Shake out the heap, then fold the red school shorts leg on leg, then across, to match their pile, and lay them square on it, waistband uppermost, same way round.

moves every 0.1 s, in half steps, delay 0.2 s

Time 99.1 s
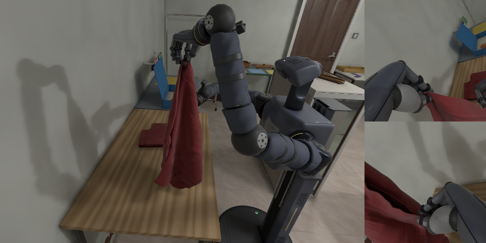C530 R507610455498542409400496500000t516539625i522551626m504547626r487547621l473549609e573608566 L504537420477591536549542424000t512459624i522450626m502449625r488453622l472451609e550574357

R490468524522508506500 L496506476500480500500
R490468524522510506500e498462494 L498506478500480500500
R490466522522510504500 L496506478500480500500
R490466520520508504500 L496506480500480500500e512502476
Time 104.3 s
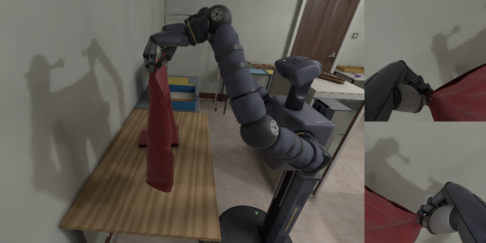C530 R481539480458591501409458500000t516539625i522551626m504547625r487547621l473549609e564557531 L480539398458591500591542499000t512459624i522450626m502449626r488453622l472451609e553570355

R550608500e515542568 L552608500
R532564500 L534566500
R508508500 L508510500
R478444500 L478446500
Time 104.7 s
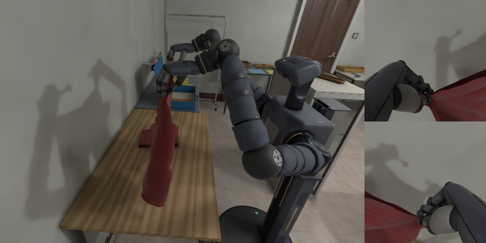C530 R491562480457590501410457501000t516539625i522551626m504547625r487547621l473549609e567565545 L490561397457590500590543499000t512459624i522450626m502449626r488453622l472451609e554583341

R454398500 L456398500
R446378500 L446378500
R456396500 L454396500
R478442500e502470452 L478442498
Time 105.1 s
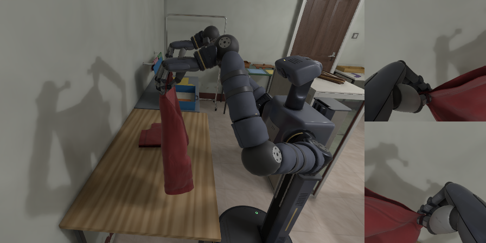C530 R485548480458591500409458501000t516539625i522551626m504547625r487547621l473549609e564559533 L484548397458591500591542499000t512459624i522450626m502449626r488453622l472451609e553572352

R502500500 L504500498
R530562500 L530564498e498548444
R548606500 L546606500e499576418
R554622500 L554622500e505582420
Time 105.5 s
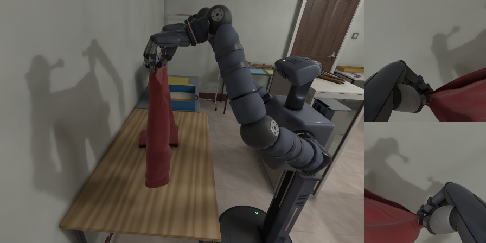C530 R482540480458591501409458501000t516539625i522551626m504547625r487547621l473549609e565557532 L481540397458591500591542499000t512459624i522450626m502449626r488453622l472451609e553571353

R546596500 L546596500
R526546500 L526548500
R496480500 L496484500
R466422500 L468422500
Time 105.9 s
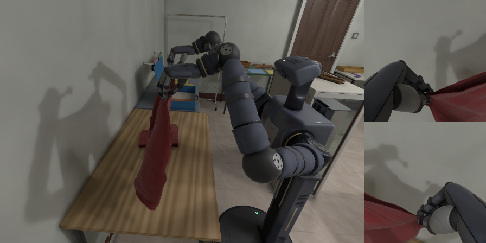C530 R491562480457590501410457501000t516539625i522551626m504547625r487547621l473549609e567566545 L490562397457590500590543499000t512459624i522450626m502449626r488453622l472451609e554583341

R450386500 L450386500
R446378500e491444412 L446378500
R464414500 L464414500
hold
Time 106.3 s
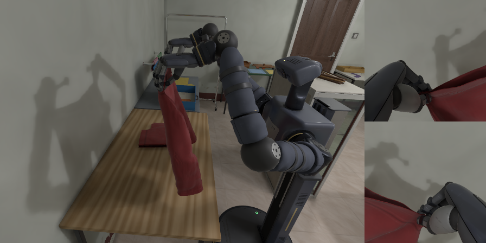C530 R484545480458591500409458501000t516539625i522551626m504547625r487547621l473549609e564557531 L483545397459591500591541499000t512459624i522450626m502449626r488453622l472451609e553570355

R516526500 L516526498
R538578500 L538580498e497560432
R552610502 L552610498e503576418
R546590502 L548592500
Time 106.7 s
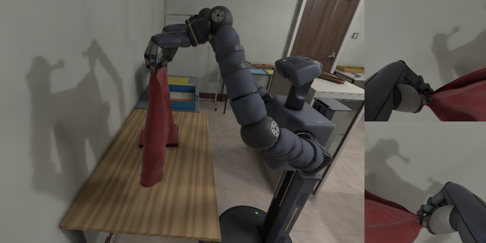C530 R483542480458591501409458500000t516539625i522551626m504547625r487547621l473549609e565559534 L482542397458591500591542499000t512459624i522450626m502449626r488453622l472451609e553572352

R528544500 L528544500
R510508500 L510510500
hold
hold
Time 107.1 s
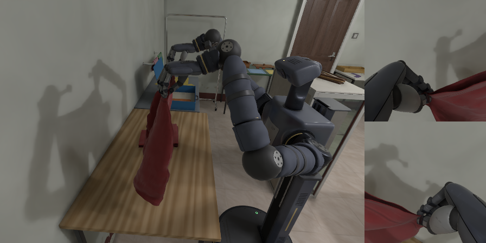C530 R491557480457590501410457501000t516539625i522551626m504547625r487547621l473549609e566564542 L490557397457591500591543499000t512459624i522450626m502449626r488453622l472451609e554580344

hold
L502498500
hold
hold
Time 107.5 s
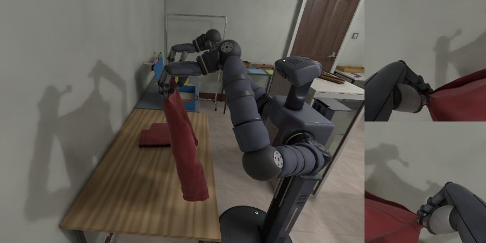C530 R490558480458591501409458501000t516539625i522551626m504547625r487547621l473549609e566564542 L490557397458591500591542499000t512459624i522450626m502449626r488453622l472451609e554580344

R502496500 L502498500
hold
hold
hold
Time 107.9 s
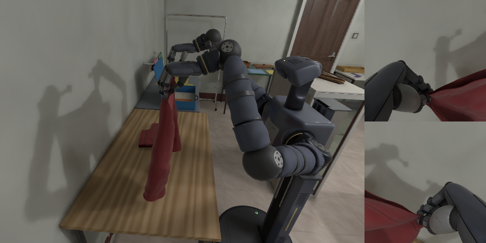C530 R490557480458591501409458501000t516539625i522551626m504547625r487547621l473549609e566564542 L490557397458591500591542499000t512459624i522450626m502449626r488453622l472451609e554580344

hold
hold
hold
hold
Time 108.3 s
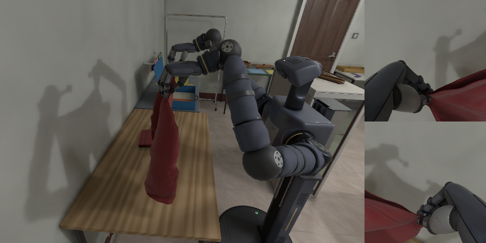C530 R491557480458591501409458501000t516539625i522551626m504547625r487547621l473549609e566564542 L490557397458591500591542499000t512459624i522450626m502449626r488453622l472451609e554580344

hold
hold
hold
hold
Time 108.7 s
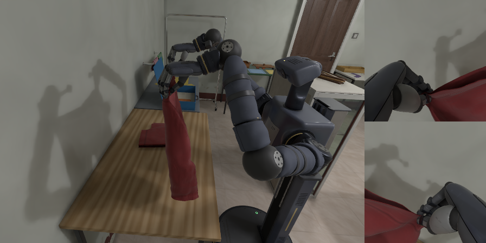C530 R491557480458591501409458501000t516539625i522551626m504547625r487547621l473549609e566564542 L490557397458591500591542499000t512459624i522450626m502449626r488453622l472451609e554580344

hold
hold
hold
hold
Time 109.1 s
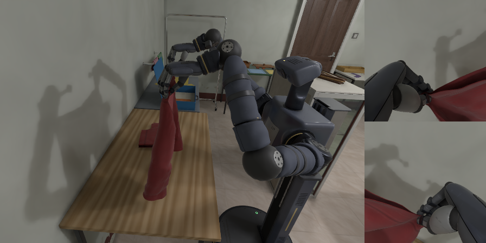C530 R490557480458591501409458501000t516539625i522551626m504547625r487547621l473549609e566564542 L490557397458591500591542499000t512459624i522450626m502449626r488453622l472451609e554580344

hold
hold
hold
hold
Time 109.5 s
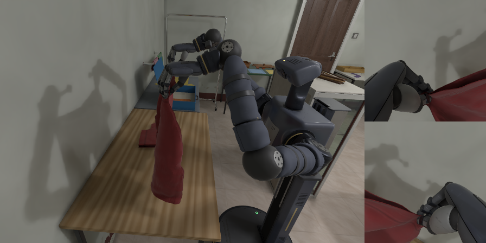C530 R490557480458591501409458501000t516539625i522551626m504547625r487547621l473549609e566564542 L490557397458591500591542499000t512459624i522450626m502449626r488453622l472451609e554580344

hold
hold
hold
hold
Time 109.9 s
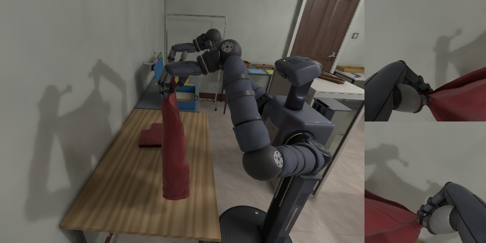C530 R491557480458591501409458501000t516539625i522551626m504547625r487547621l473549609e566564542 L490557397458591500591542499000t512459624i522450626m502449626r488453622l472451609e554580344

hold
hold
hold
hold
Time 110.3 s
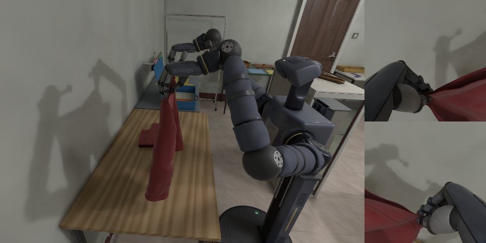C530 R490557480458591501409458501000t516539625i522551626m504547625r487547621l473549609e566564542 L490557397458591500591542499000t512459624i522450626m502449626r488453622l472451609e554580344

hold
hold
hold
hold
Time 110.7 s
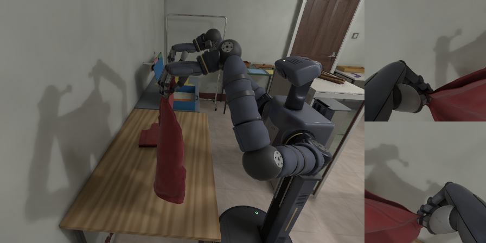C530 R490557480458591501409458501000t516539625i522551626m504547625r487547621l473549609e566564542 L490557397458591500591542499000t512459624i522450626m502449626r488453622l472451609e554580344

hold
hold
hold
hold
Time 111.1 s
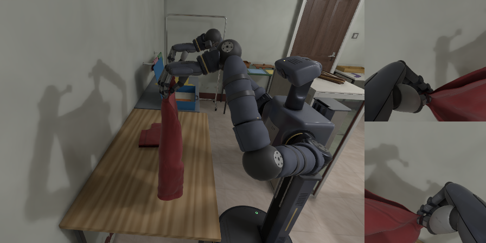C530 R491557480458591501409458501000t516539625i522551626m504547625r487547621l473549609e566564542 L490557397458591500591542499000t512459624i522450626m502449626r488453622l472451609e554580344

hold
hold
hold
hold
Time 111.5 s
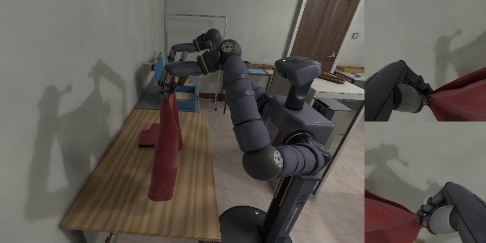C530 R490557480458591501409458501000t516539625i522551626m504547625r487547621l473549609e566564542 L490557397458591500591542499000t512459624i522450626m502449626r488453622l472451609e554580344

hold
hold
hold
hold
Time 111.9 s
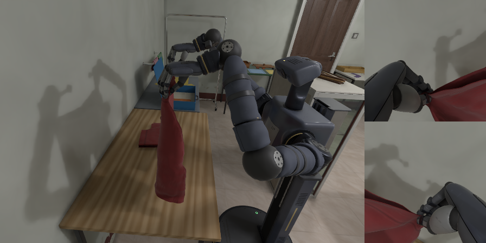C530 R490557480458591501409458501000t516539625i522551626m504547625r487547621l473549609e566564542 L490557397458591500591542499000t512459624i522450626m502449626r488453622l472451609e554580344

hold
hold
hold
hold
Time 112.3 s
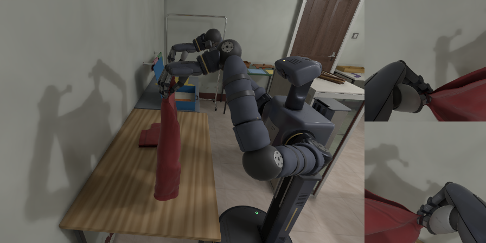C530 R490557480458591501409458501000t516539625i522551626m504547625r487547621l473549609e566564542 L490557397458591500591542499000t512459624i522450626m502449626r488453622l472451609e554580344

hold
hold
hold
hold
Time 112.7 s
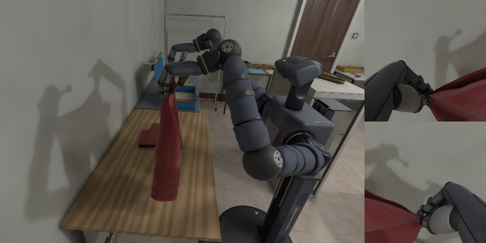C530 R490557480458591501409458501000t516539625i522551626m504547625r487547621l473549609e566564542 L490557397458591500591542499000t512459624i522450626m502449626r488453622l472451609e554580344

hold
hold
hold
hold
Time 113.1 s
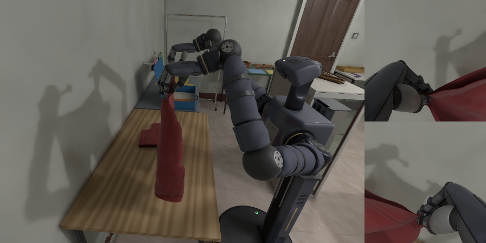C530 R490557480458591501409458501000t516539625i522551626m504547625r487547621l473549609e566564542 L490557397458591500591542499000t512459624i522450626m502449626r488453622l472451609e554580344

hold
hold
hold
hold
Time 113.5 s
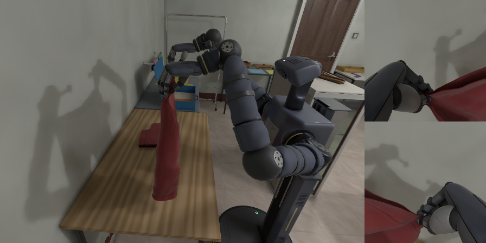C530 R490557480458591501409458501000t516539625i522551626m504547625r487547621l473549609e566564542 L490557397458591500591542499000t512459624i522450626m502449626r488453622l472451609e554580344

hold
hold
hold
hold
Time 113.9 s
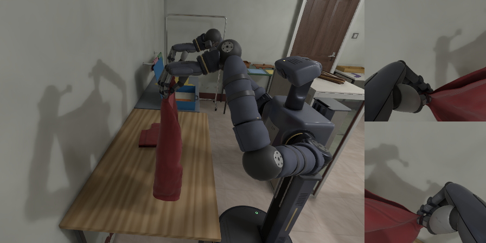C530 R490557480458591501409458501000t516539625i522551626m504547625r487547621l473549609e566564542 L490557397458591500591542499000t512459624i522450626m502449626r488453622l472451609e554580344

hold
hold
hold
hold
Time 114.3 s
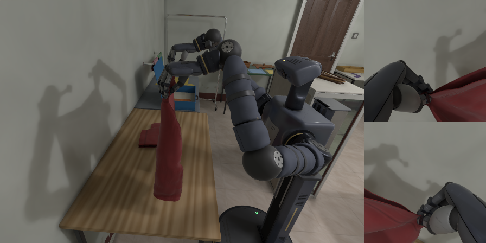C530 R490557480458591501409458501000t516539625i522551626m504547625r487547621l473549609e566564542 L490557397458591500591542499000t512459624i522450626m502449626r488453622l472451609e554580344

hold
hold
hold
hold
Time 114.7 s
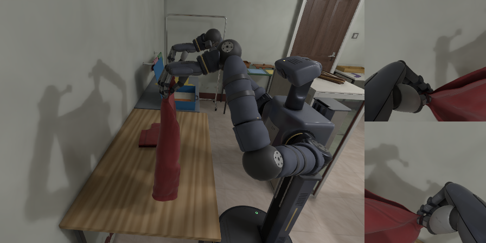C530 R490557480458591501409458501000t516539625i522551626m504547625r487547621l473549609e566564542 L490557397458591500591542499000t512459624i522450626m502449626r488453622l472451609e554580344

hold
hold
hold
hold
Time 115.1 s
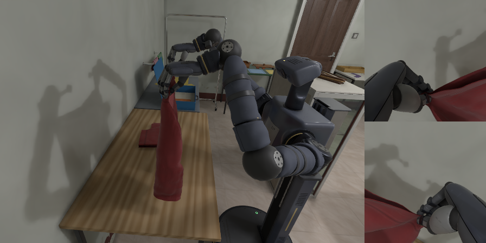C530 R490557480458591501409458501000t516539625i522551626m504547625r487547621l473549609e566564542 L490557397458591500591542499000t512459624i522450626m502449626r488453622l472451609e554580344

hold
hold
hold
hold
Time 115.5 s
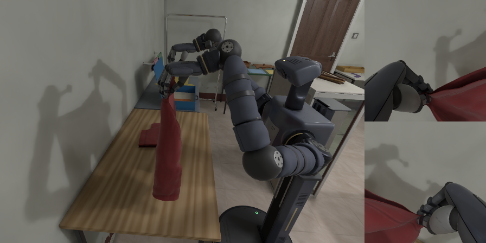C530 R490557480458591501409458501000t516539625i522551626m504547625r487547621l473549609e566564542 L490557397458591500591542499000t512459624i522450626m502449626r488453622l472451609e554580344

hold
hold
hold
hold
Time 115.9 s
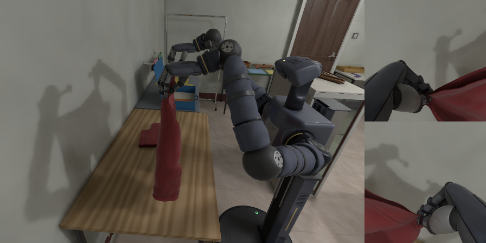C530 R490557480458591501409458501000t516539625i522551626m504547625r487547621l473549609e566564542 L490557397458591500591542499000t512459624i522450626m502449626r488453622l472451609e554580344

hold
hold
hold
hold
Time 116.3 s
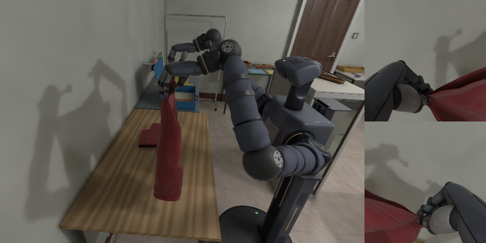C530 R490557480458591501409458501000t516539625i522551626m504547625r487547621l473549609e566564542 L490557397458591500591542499000t512459624i522450626m502449626r488453622l472451609e554580344

hold
hold
hold
hold
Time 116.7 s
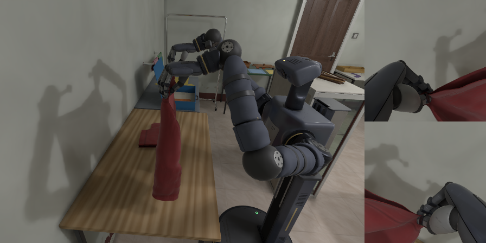C530 R490557480458591501409458501000t516539625i522551626m504547625r487547621l473549609e566564542 L490557397458591500591542499000t512459624i522450626m502449626r488453622l472451609e554580344

hold
hold
hold
hold
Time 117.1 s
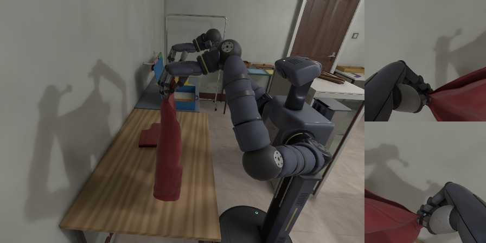C530 R490557480458591501409458501000t516539625i522551626m504547625r487547621l473549609e566564542 L490557397458591500591542499000t512459624i522450626m502449626r488453622l472451609e554580344

hold
hold
hold
hold
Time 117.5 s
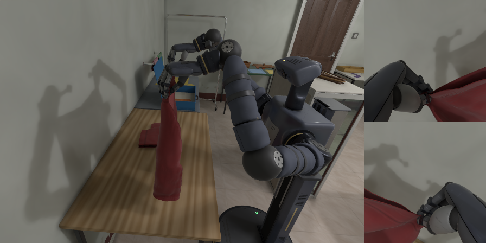C530 R490557480458591501409458501000t516539625i522551626m504547625r487547621l473549609e566564542 L490557397458591500591542499000t512459624i522450626m502449626r488453622l472451609e554580344

hold
hold
hold
hold
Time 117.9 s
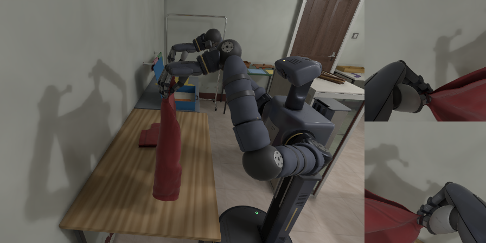C530 R490557480458591501409458501000t516539625i522551626m504547625r487547621l473549609e566564542 L490557397458591500591542499000t512459624i522450626m502449626r488453622l472451609e554580344

hold
hold
hold
hold
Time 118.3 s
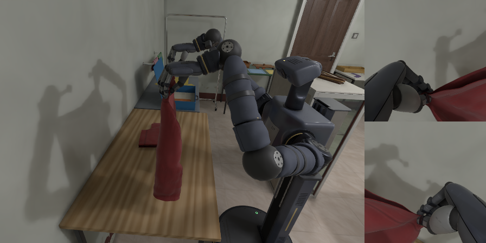C530 R490557480458591501409458501000t516539625i522551626m504547625r487547621l473549609e566564542 L490557397458591500591542499000t512459624i522450626m502449626r488453622l472451609e554580344

hold
hold
hold
hold
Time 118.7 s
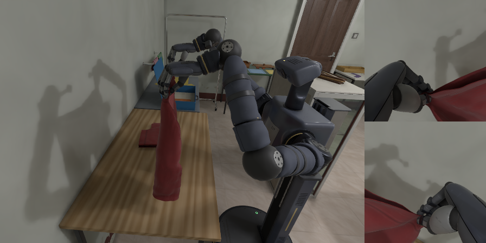C530 R490557480458591501409458501000t516539625i522551626m504547625r487547621l473549609e566564542 L490557397458591500591542499000t512459624i522450626m502449626r488453622l472451609e554580344

hold
hold
hold
hold
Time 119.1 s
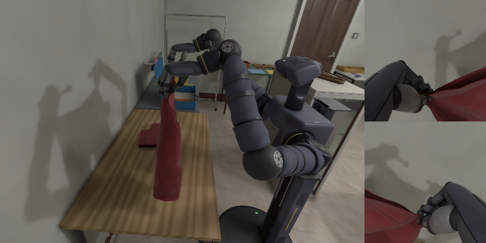C530 R490557480458591501409458501000t516539625i522551626m504547625r487547621l473549609e566564542 L490557397458591500591542499000t512459624i522450626m502449626r488453622l472451609e554580344

R506500500500500498500 L506498498
R512500500500500496500 L512500498500500498500
R522502500500500494500 L522502500500500494500
R530504502500500490500 L530504500500500490500
R538504502500500488500 L538504500500500486500
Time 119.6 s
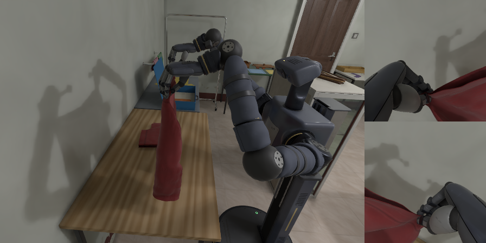C530 R492557480459591500409459501000t516539625i522551626m504547625r487547621l473549609e567563542 L491557397459591500591541499000t512459624i522450626m502449626r488453622l472451609e554580343

R542506502500500486500e512488504 L542504500500500486500e514484490
R544506500500500486500 L544506500500500486500e522476484
R544506500500500486500 L544506498500500486500e524474484
R544506502500500484500 L544506496500500484500e524476486
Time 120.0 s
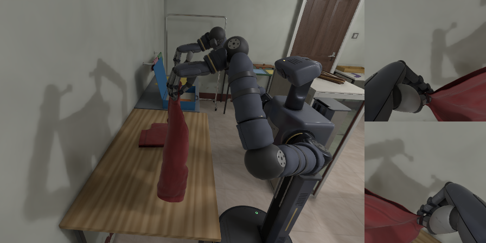C530 R500559480468595500405468501000t516539625i522551626m504547625r487547621l473549609e569562544 L499559397468595500595532499000t512459624i522450626m502449626r488453622l472451609e557577342

R542506502500500484500 L542506498500500484500e526476486
R542506502500500484500 L542508500500500484500e526476486
R544506502500500486500 L544506500498500484500e526478488
R544506502502500486500 L544506498498500486500e526478488
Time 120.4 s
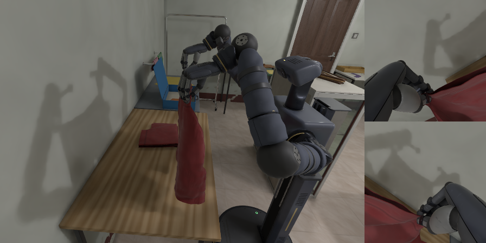C530 R511561480480598500402480501000t516539625i522551626m504547625r487547621l473549609e571561544 L510561397480598500598520499000t512459624i522450626m502449626r488453622l472451609e562572338

R542508502502500484500 L542506498500500486500e526480488
R538506502500500486500 L538506498500500486500e526480488
R532506502500500488500e514492504 L532506498500500488500e526482490
R522504502500500492500e518486504 L524502500500500492500e520486492
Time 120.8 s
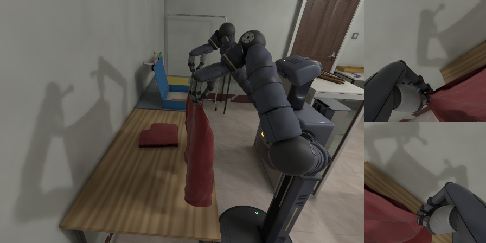C530 R519563481489599500401489501000t516539625i522551626m504547625r487547621l473549609e573560545 L519563397489599500599511499000t512459624i522450626m502449626r488453622l472451609e568567336

R516500500500500494500e514488502 L516500500500500494500e514490494
Re506494500 Le508494498
hold
hold
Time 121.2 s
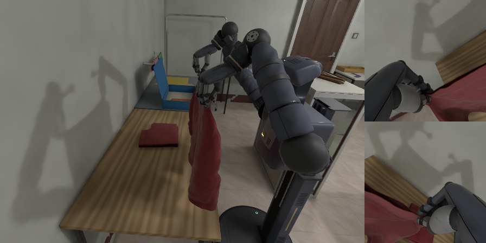C530 R524563481494600500400494501000t516539625i522551626m504547625r487547621l473549609e575558546 L523563396495600500600505499000t512459624i522450626m502449626r488453622l472451609e571565335

R500500500
hold
hold
B496500500
